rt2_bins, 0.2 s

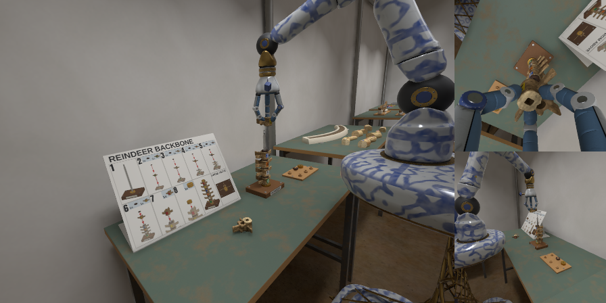R 466 160 1080, 4 -1 -100, 98 21 4, 24, tips 0 -20 146, 17 11 146, -17 10 146. Base. Camera -63 756 1168, 78 -58 -26, -61 -79 -8

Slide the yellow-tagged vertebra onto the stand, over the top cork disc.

0 150 116 134 129 128 127 239 128 128 128 128 127 128 128 127 128 128 128 128
